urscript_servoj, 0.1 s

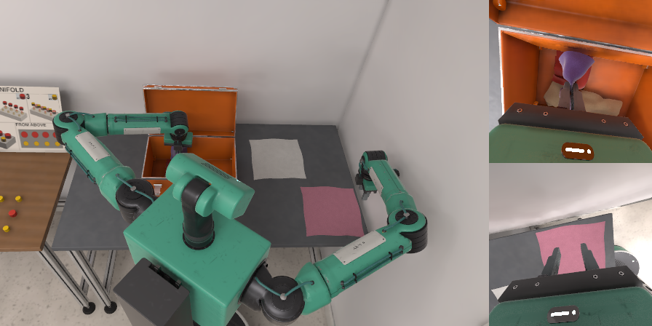R joints 103 31 -121 69 -79 70 -90, 747 -290 156, 9 -11 -99, -82 -58 -1, 41. L joints 91 81 -99 124 74 -86 80, 460 447 156, 10 18 -98, 59 -80 -9, 4. Torso joints 710. Base. Camera -278 -287 1329, 56 31 -77, 56 -83 8
servoj([1.7912, 0.5393, -2.1191, 1.2121, -1.3764, 1.2289, -1.5710]) # right
rq_move(160) # right
servoj([1.5919, 1.4160, -1.7349, 2.1559, 1.2882, -1.4968, 1.3934]) # left
rq_move(246) # left
set_torso([0.710])
set_base([0.000, 0.000, 0.0000])

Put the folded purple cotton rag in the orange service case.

servoj([1.7896, 0.5391, -2.1196, 1.2121, -1.3771, 1.2271, -1.5705]) # right
servoj([1.6050, 1.3690, -1.7850, 2.1355, 1.2817, -1.4865, 1.4236]) # left
rq_move(243) # left
set_torso([0.711])
set_base([0.000, 0.000, -0.0004])
